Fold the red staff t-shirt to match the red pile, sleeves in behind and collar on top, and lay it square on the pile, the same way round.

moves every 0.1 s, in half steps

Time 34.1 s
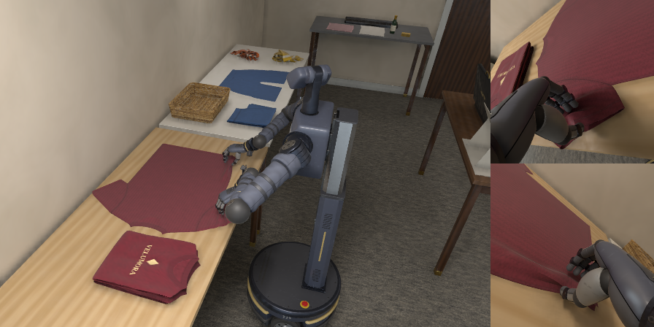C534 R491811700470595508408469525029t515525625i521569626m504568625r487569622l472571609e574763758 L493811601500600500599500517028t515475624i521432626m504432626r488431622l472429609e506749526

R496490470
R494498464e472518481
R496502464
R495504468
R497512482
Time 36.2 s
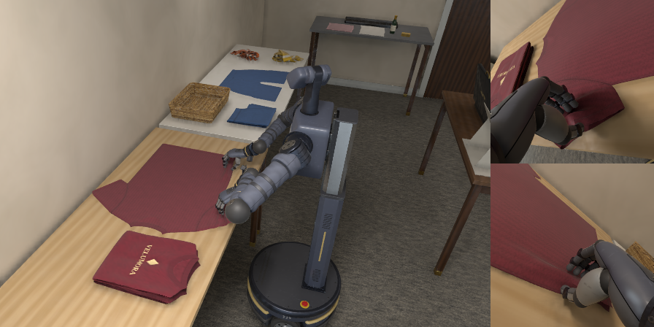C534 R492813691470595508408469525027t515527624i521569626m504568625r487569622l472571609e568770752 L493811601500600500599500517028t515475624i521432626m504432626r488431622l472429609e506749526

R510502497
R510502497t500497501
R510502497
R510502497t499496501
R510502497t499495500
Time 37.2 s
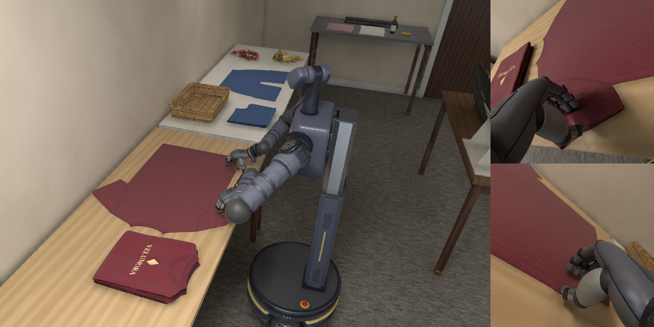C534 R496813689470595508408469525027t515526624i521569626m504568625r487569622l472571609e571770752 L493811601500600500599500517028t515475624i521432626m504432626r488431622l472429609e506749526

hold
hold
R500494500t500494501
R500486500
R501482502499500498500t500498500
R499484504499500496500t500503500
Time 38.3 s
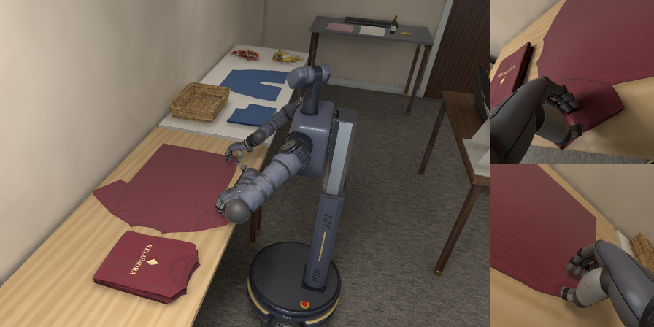C534 R496809702485599504405485526029t515525625i521569626m504568625r487569622l472571609e574759760 L492811601500600500599500517028t515475624i521432626m504432626r488431622l472429609e506749526

R500498560493500483500e519446530
R500502548496500486500
R502506537497500488500
R502508531497500490500
R502506522498500492500
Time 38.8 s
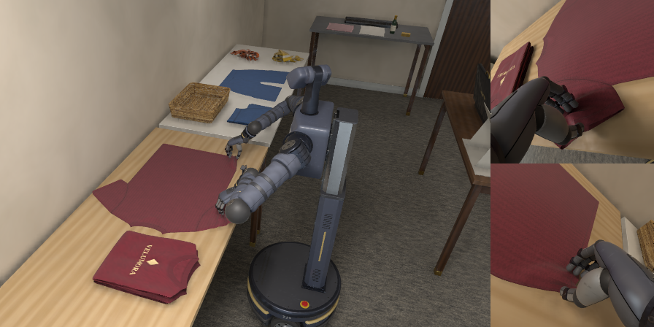C534 R497810714499600500404499526029t515525625i521569626m504568625r487569622l472571609e578750765 L492811601500600500599500517028t515475624i521432626m504432626r488431622l472429609e506749526

R501504512
hold
hold
hold
hold
R515502496 L504500501
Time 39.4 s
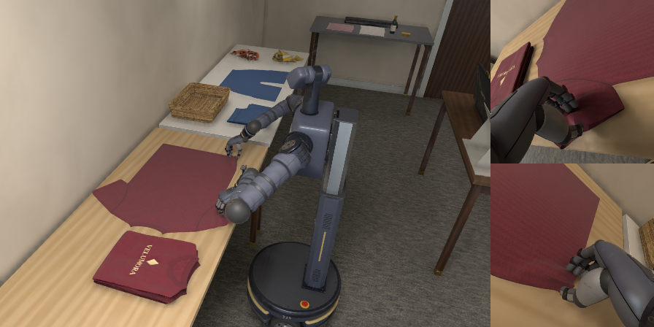C534 R497811716500600500404500526029t515525625i521569626m504568625r487569622l472571609e579749766 L493811601500600500599500517028t515475624i521432626m504432626r488431622l472429609e506749526

R527502491 L506502500
R523502494 L508504500498498501500
R515504496 L506506498
R508512498502500499500 L502512499
R502518499 L500516500
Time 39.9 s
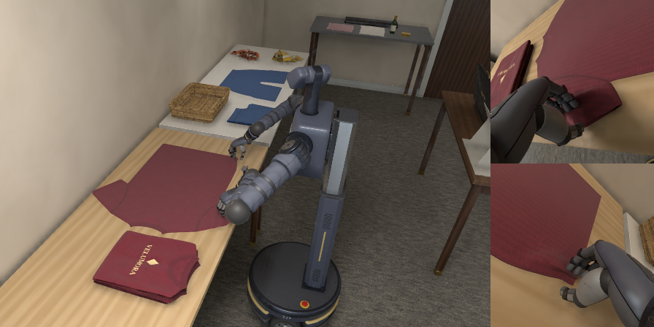C534 R502813715500600500404500526029t515525625i521569626m504568625r487569622l472571609e581749766 L494813601500600500598500517028t515475624i521432626m504432626r488431622l472429609e506751527

R500512500
R500504500
L500500500
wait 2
R500502500t500501499i500500499 L500502500
R500504500
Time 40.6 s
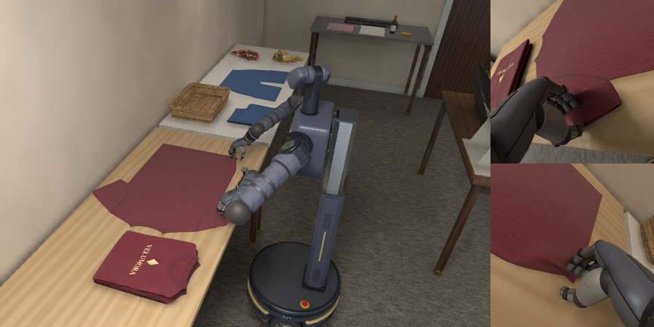C534 R502814715500600500404500526028t515525625i521568625m504568625r487569622l472571609e581750766 L494814601500600499598500517028t515475624i521432626m504432626r488431622l472429609e506751527

R500504500 L500502500
R500504500 L500504500
hold
L500502500
R502504499 L500504500
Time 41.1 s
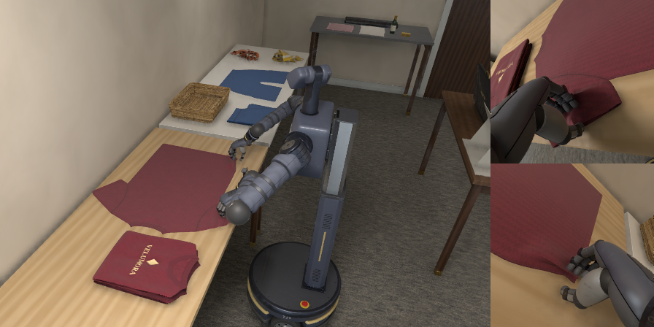C534 R502815715500600501404500526027t515526624i521568625m504568625r487569622l472571609e581750765 L494815601500600500598501517028t515475624i521432626m504432626r488431622l472429609e506751527

Ri500500501
L500506500
R500504500i500500501
Li500499500
Ri500501500 Lm499499500
hold
Li500499500
Rt500501500i500498500m500498500r500497500l500497500 Lt500497500i500502500m500502500r500503500l500503500
R502506499t500504500i500496500m500495500r500495500l500495500 Lt500495500i500504500m500504500r500505500l500505500
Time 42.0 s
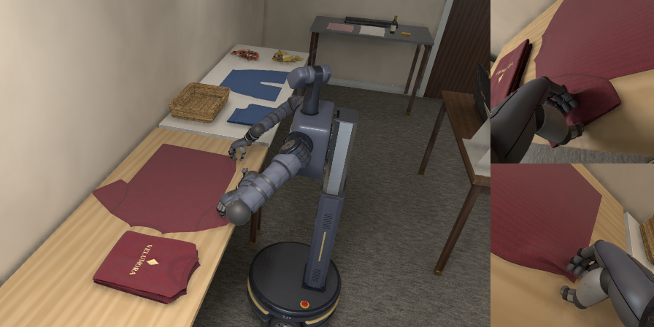C534 R502815715500600501404499526027t515526624i521568625m504568625r487569622l472570609e581750765 L494815601499600500598501517027t515474624i521432625m504432625r488432622l472430609e506752527

Ri500496500r500495500l500495500 Lt500495500r500505500l500505500
Ri500495500m500495500r500494500l501495500 Lt500495500i500505500m500504500r500505500l501505500
Rt500503500i500495500m500495500r500494500l501494500 Lt500496500i500505500m500504500r500505500l501505500
Rt500503500i500495500m500495500r500494500l500495500 Lt500496500i500505500m500504500r500505500l500505500
Rt500503500i500495500m500495500r500494500l500495500 L502506499t500495500i500505500m500504501r500505500l500505500
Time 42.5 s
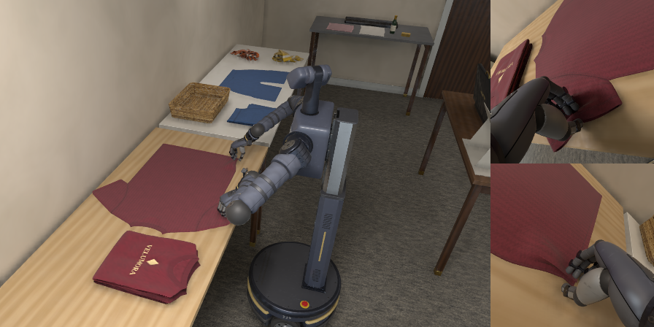C534 R502815715499600501404499526015t515531624i521561625m504561625r487559622l473561609e581750765 L494815601499600500598501517014t515467625i521438625m504439625r488440622l473438609e506752527

Rt500503500i500495500m500495500r500494500l500495500 Lt500495500i500505500m500504501r500505500l500505500
Rt500503500i500495500m500495500r500494500l500495500 Lt500495500i500505500m500505500r500505500l500505500
Rt500504500i500495500m500494500r500494500l500495500 Lt500495500i500505500m500505500r500506500l500505500
Rt500504500i500495500m500494500r500494500l500495500 Lt500495500i500506500m500505500r500506500l500505500
Rt500504501i500495500m500494500r500495500l500494500 Lt500494500i500506500m500505500r500506500l500505500
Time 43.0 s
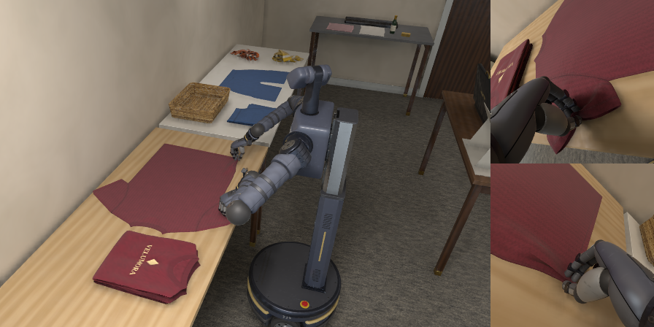C534 R502814715499600501404499526003t515535624i521554626m504553626r487550622l472554609e581750765 L493815601499600500598501518002t515462625i521444626m504445625r488448622l472446609e506752527

R504506499t500505500i500494499m500494499 Lt500493499m500505500r500505499l500505500
Rt500506500i500494499m500494500 Lt500492499i500501499m500506500
Rt500509499m500495499 Lt500496499m501506500
Rt501514496i499494498m501496498 L502506499t501485495i499511497m501504498
R502506499t502529488i498486494m501492495 Lt502472488i498518494m501506496
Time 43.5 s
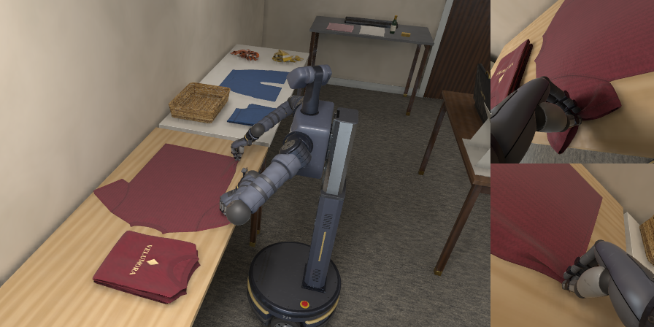C534 R502814714500600501404499526000t515536626i521551626m504549626r487547622l472549609e581750765 L494815601499600500598501517000t515461626i521446626m504450626r488453621l472451609e506752527

Rt504539480i498479490m501488494 Lt504461479i498524490m501509494
R502504499t505539480i499479490m501488494 Lt505461479
Rt505539480 Li501524489
R502506499
R504506499
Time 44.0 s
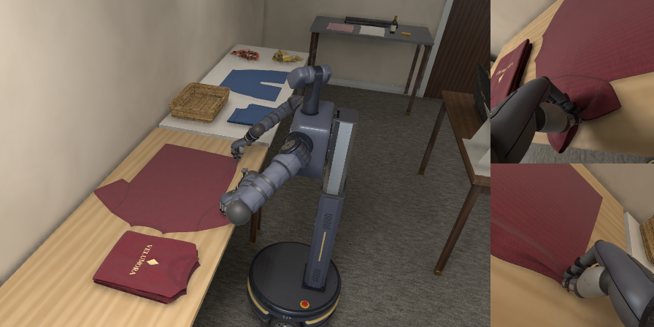C534 R502814714500600501404500526000t517538626i521551626m507549626r487547622l472549609e581750765 L494815601499600500598501517000t516460625i520447626m505449626r488453621l472451609e506752527

hold
hold
R504506499 Li498524489
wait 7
R502508501
hold
hold
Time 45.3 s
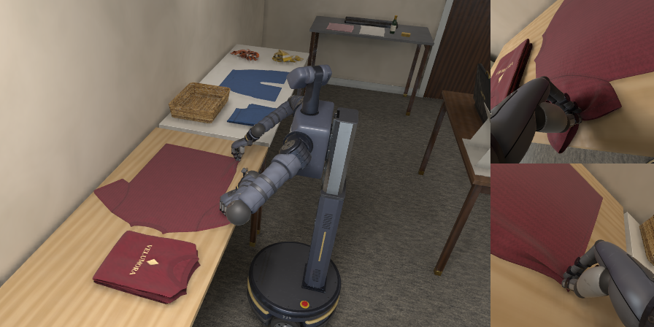C534 R502814714500600501404499526000t517538626i521551626m507549626r487547622l472549609e582750765 L494815601499600500598501518000t516460625i522447626m505450625r488453621l472451609e506752527

R501496502496500495500 L499482502501506496500
R499486502495500491500 L496460501502510491500
R494478502498500492500 L490450501502510493500
R494474502498500492500 L488450503500510494500
R492474502498500492500 L483450505500510494500
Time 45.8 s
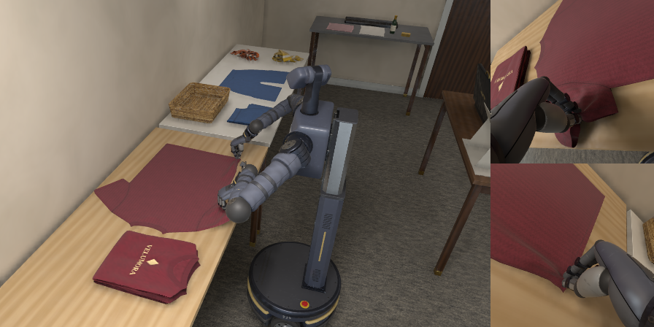C534 R502810714506600498404506526000t517539625i521551626m507547626r487547622l472549609e580748766 L492805601505600500599495510000t516459625i522447626m505450625r488453621l472451609e506745523

R488476503498500492500 L479452506500508494500
R486478504498500492500 L475454507500508494500e491464496
R485478504498500492500 L471456508501510496500
R485480504498500492500 L465458509499510496500
R483480505498500492500 L463462510498508494500
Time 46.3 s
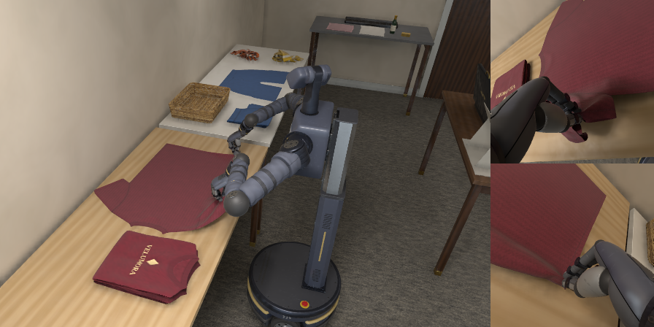C534 R499804715513599496404514526000t517539625i521551626m507547625r487547622l472549609e576746766 L485792603510599500599490501000t516459625i522447626m505450625r488453621l472451609e504736522

R479482508498500492500 L459464511500508494500
R479484506498500492500 L458466512500510494500
R479484506498500492500 L456468512501510496500
R477486506498500492500 L454472514501508496500
R475488507498500492500 L450476516500508494500
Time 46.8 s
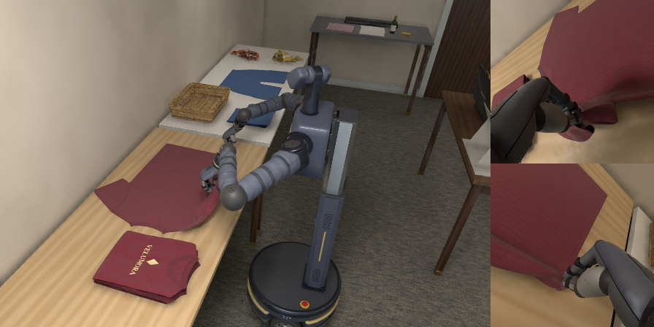C534 R493799717521598494406522526000t517539625i521551626m507547625r487547622l472549609e569746765 L473783606516599499598484493000t516459625i522447626m505450625r488453621l472451609e501732524

R473488507498500494500 L448478514498510494500
R473492507498500492500 L446482515499510496500e482484517
R475494507498500492500 L450488514501508496500
R486496504 L469494508
hold
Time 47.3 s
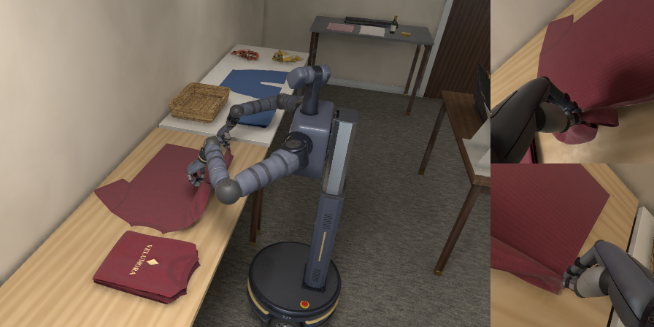C534 R487797719527596492407528525000t517539625i521551626m507547625r487547622l472549609e563747763 L460779610521598497597479485000t516459625i522447626m505450625r488453621l472451609e496729529

hold
hold
hold
hold
L500500500
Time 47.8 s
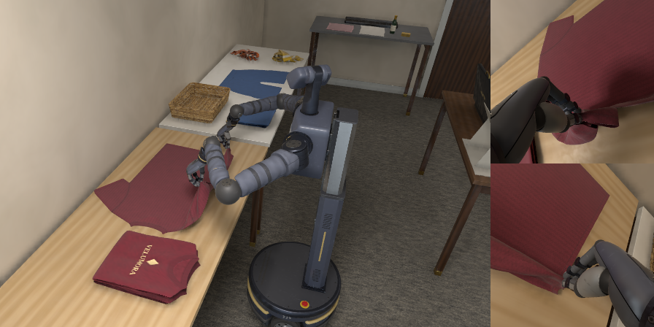C534 R487797719527596493407528525000t517539625i521551626m507547625r487547622l472549609e563747763 L460779610520598497597480486000t516459625i522447626m505450625r488453621l472451609e496729529

hold
hold
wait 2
R486496504499500498500 L475496507499504498500
R473492507498500494500 L450492514497508497500
R467494509498500492500 L440494516499510496500
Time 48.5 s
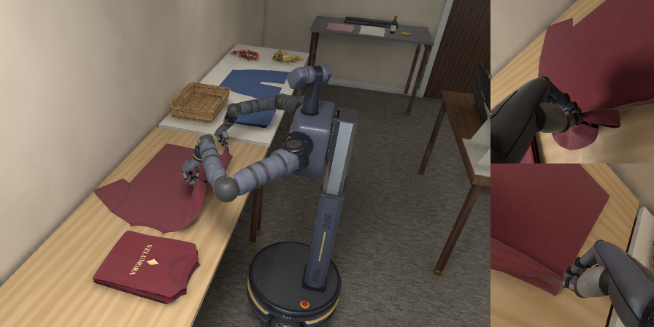C534 R483796720529595492408531525000t517539625i521551626m507547625r487547622l472549609e560747762 L453778612522598495596478482000t516459625i522447626m505450625r488453621l472451609e494729532

R469500508498502492500 L440500516498510494500
R473502507498500494500 L444506515498508494500
R475502507498500494500 L446508517499508496500
R475504509498500492500e472496489 L448512516499508496500
R475508507498500492500e474496488 L448516514499508496500
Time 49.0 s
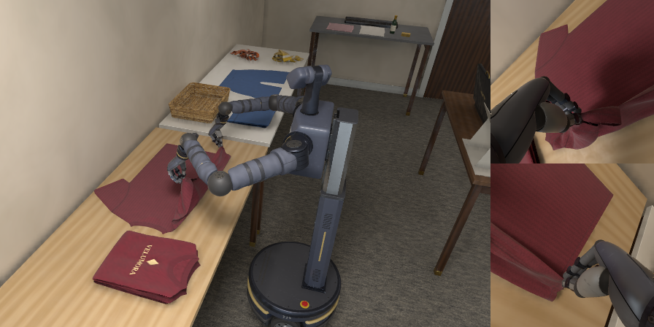C534 R476797722536593490411538525000t517539625i521551626m507547625r487547622l472549609e553747759 L438780616527596492593472475000t516459625i522447626m505450625r488453621l472451609e488730541

R475510507498500492500 L450522514499510496500
R477512506498500492500 L454524513499510496500
R479512506498500494500 L456526512499508496500m500509495
R479512506498500494500 L456528514499508496500
R481514505498500492500 L460532513499510496500
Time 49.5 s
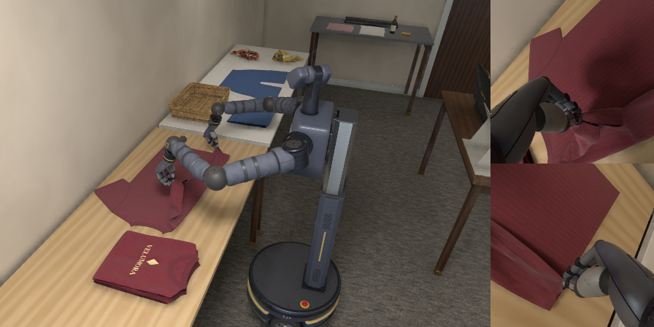C534 R470800723543590488414545524000t517539625i521551626m507547625r487547622l472549609e546748754 L425787619531594488588467467000t516459625i522447626m504451625r488453621l472451609e484732553

R483518505498500492500 L464536512499510496500
R485518504498500494500 L467538509496508495500
R486518504498500494500 L471540508496508495500
R486520504498500492500 L475542509497508497500
R488522503498500492500 L479542508497508497500e497510542
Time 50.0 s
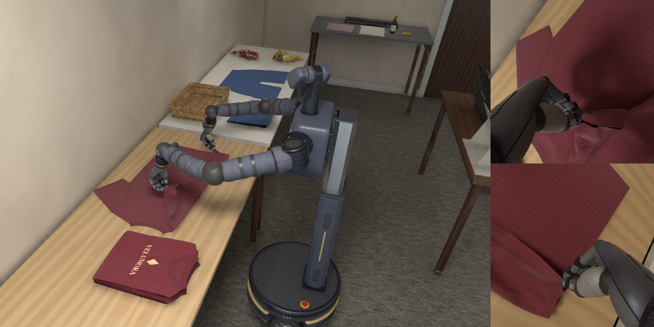C534 R466805724549586486417551523000t517539625i521551626m506547625r487547622l472549609e540749750 L417799622534592483583462460000t516459625i522447626m504451625r488453621l472451609e481736566

R490522503498500492500 L481544505499510496500e496510545
R494520502498500492500 L485546504499510496500
R496520501498500494500 L493548504497508497500
R498520501498500494500 L497544503497508497500
R500514500 L498526501
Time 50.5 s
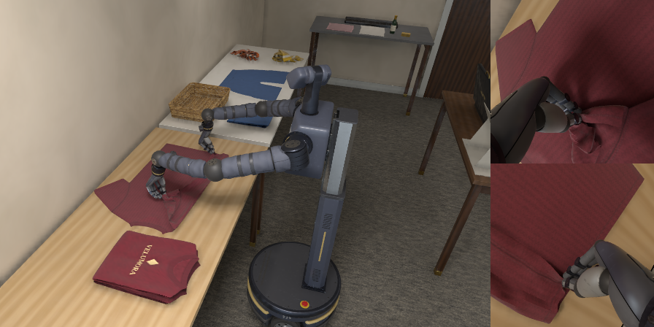C534 R465811725555582484421557522000t517539625i521551626m506546625r487547622l472549609e536751745 L414811623537590479578457454000t516459625i522447626m504451625r488453621l472451609e481741579

R500504500
hold
hold
hold
hold
R494496502499500496500
